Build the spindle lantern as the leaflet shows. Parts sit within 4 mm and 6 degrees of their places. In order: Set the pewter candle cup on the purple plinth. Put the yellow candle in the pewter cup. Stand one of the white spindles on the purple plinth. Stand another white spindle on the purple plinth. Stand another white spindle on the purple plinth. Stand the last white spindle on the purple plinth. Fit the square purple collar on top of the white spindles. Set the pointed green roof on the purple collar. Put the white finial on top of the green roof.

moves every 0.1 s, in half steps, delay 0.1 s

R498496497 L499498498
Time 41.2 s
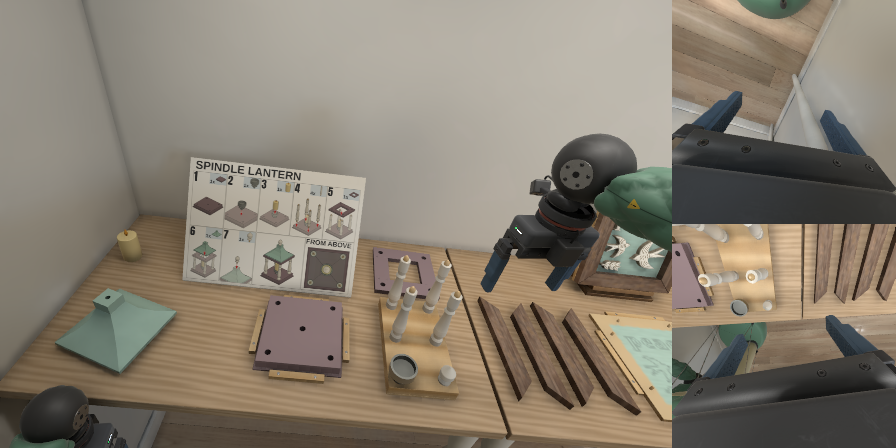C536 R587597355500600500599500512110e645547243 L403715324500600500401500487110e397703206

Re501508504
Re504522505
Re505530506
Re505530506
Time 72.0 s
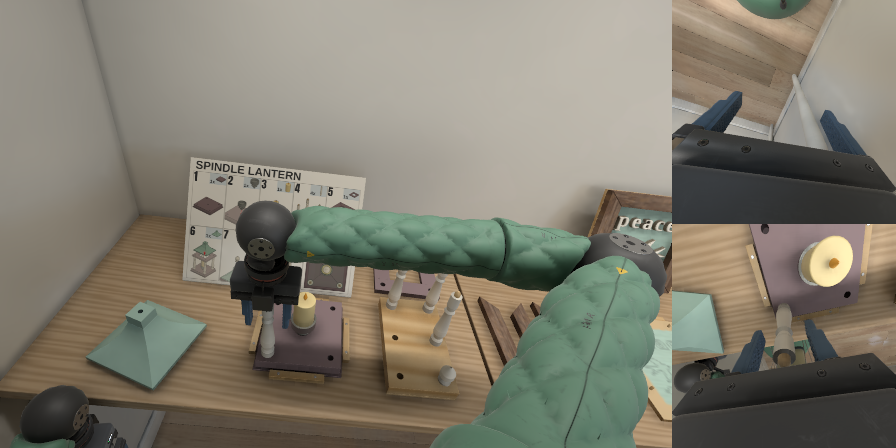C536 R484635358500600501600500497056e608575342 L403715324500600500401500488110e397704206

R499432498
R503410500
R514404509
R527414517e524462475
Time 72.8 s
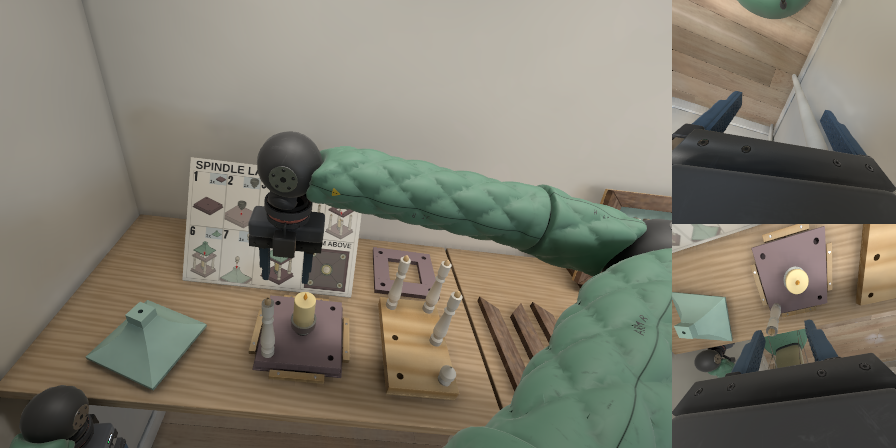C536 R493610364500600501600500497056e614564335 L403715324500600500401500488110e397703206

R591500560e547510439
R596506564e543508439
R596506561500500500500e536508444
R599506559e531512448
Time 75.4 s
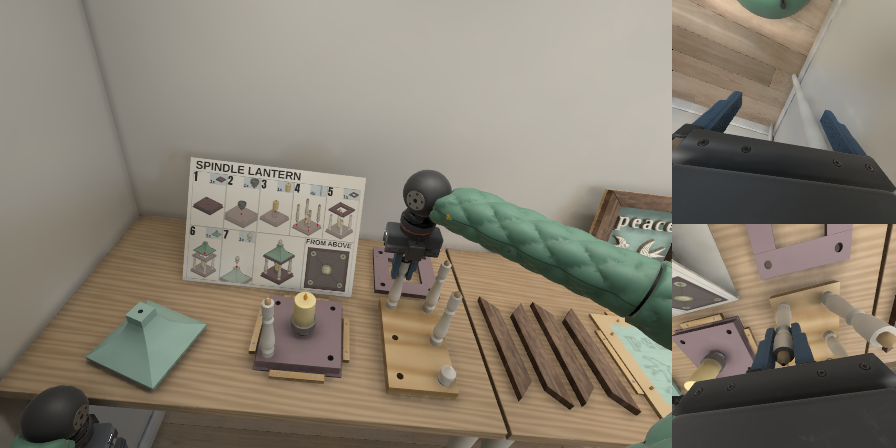C536 R552635394500600500600500496021e636572300 L403715324500600500401500488110e397704206

hold
hold
R497486500
R497466500
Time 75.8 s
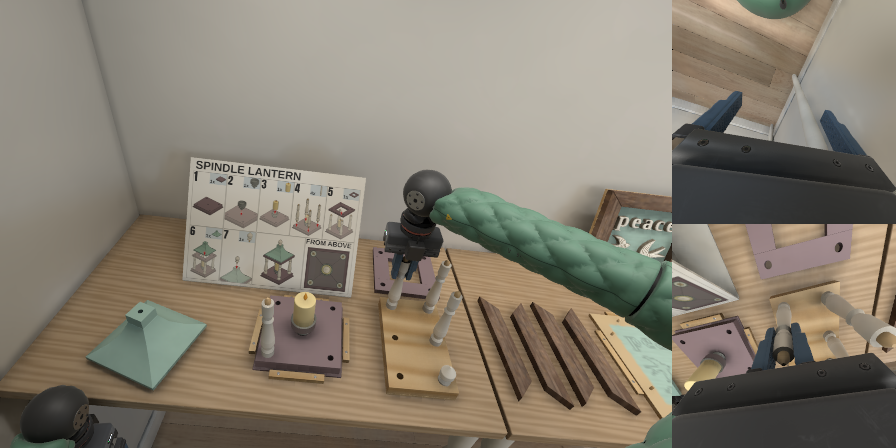C536 R553634394500600500600500496021e636572300 L403715324500600500401500487110e397704206

R490448497
R479438495
R454444494
R425456492
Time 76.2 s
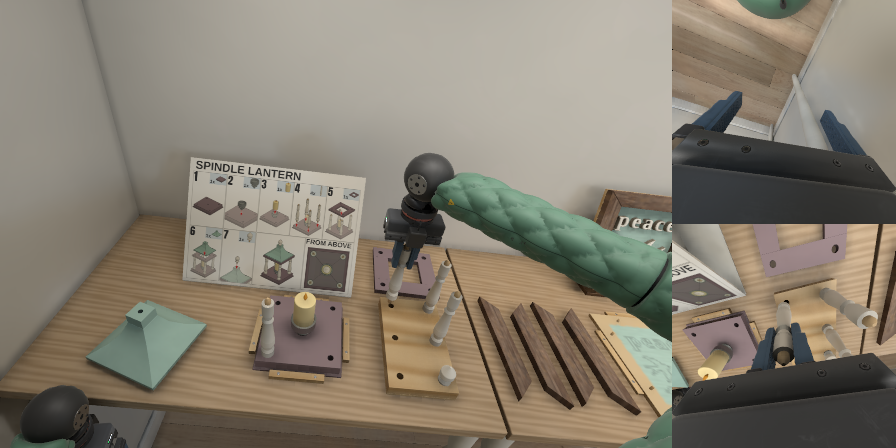C536 R550625394500600500600500496021e636571301 L403715324500600500401500487110e397704206

R401474493
R391486493e461496573
R390496491e458494575 Le501496504
R389498489e454494576
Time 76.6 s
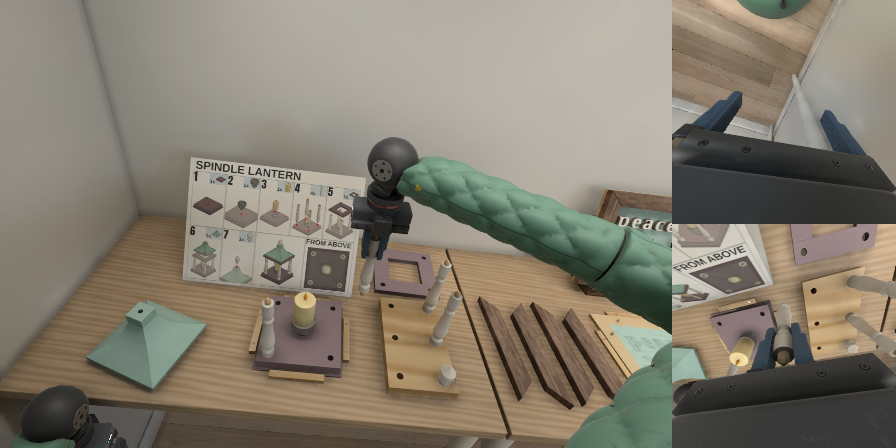C536 R531620393500600500600500496021e630570313 L403715324500600500401500487110e397703206

R386500489
R387498491
R386500489
R386502489
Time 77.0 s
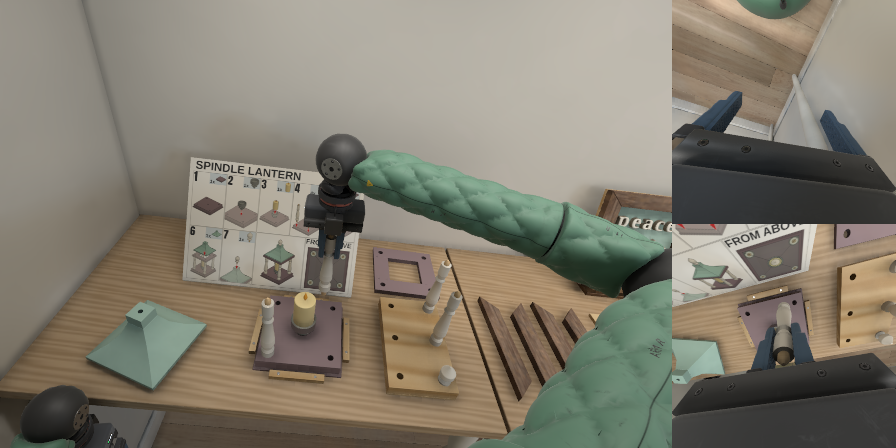C536 R508621391500600500600500496021e619569329 L403715324500600500401500488110e397704206

R397508491e436504571
R410516491e441506562
R435522493e459508542
R466524495e475512523
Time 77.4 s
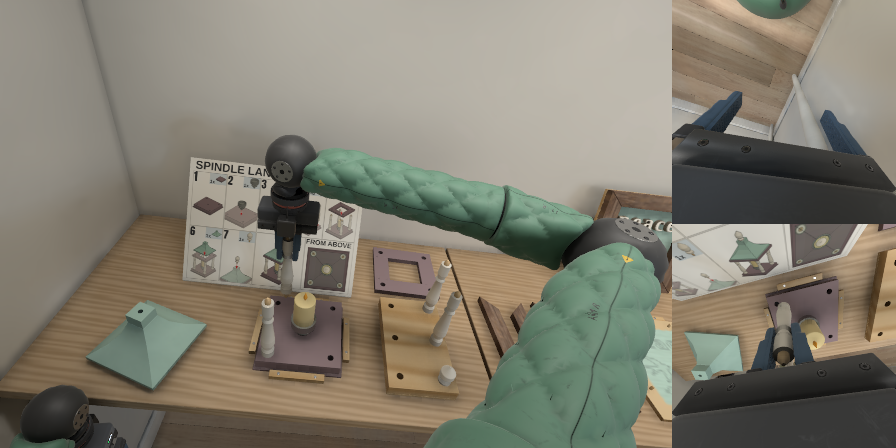C536 R488624389500600500600500496021e606570344 L403715324500600500401500488110e397704206

R488518497e493512507
hold
hold
hold
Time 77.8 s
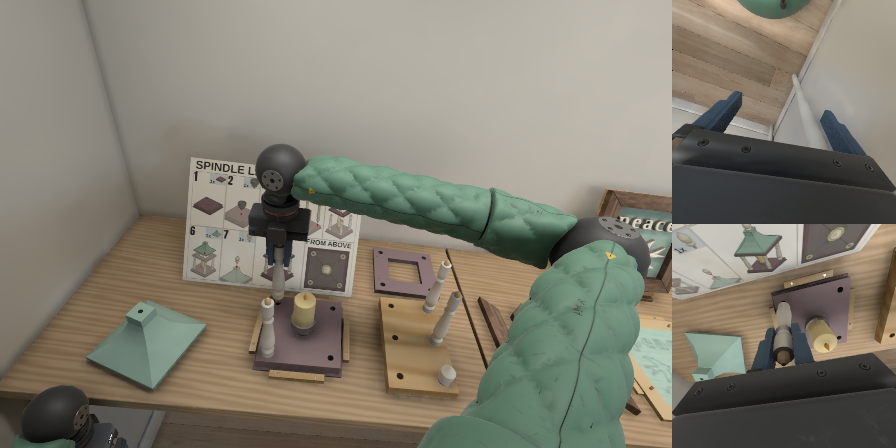C536 R485627389500600500600500496021e603572347 L403715324500600500401500488110e397703206

hold
hold
hold
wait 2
R499502498
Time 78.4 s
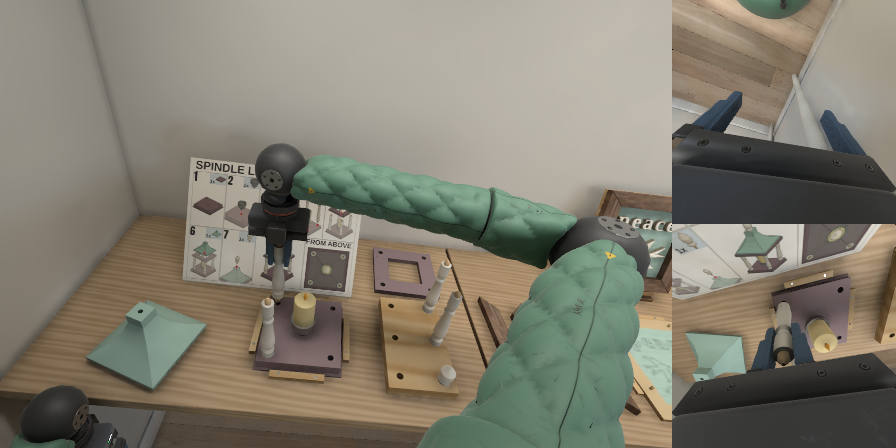C536 R485627389500600500600500496021e603572347 L403715324500600500401500487110e397703206

R498508501
R498514501
R499514498
R498518497
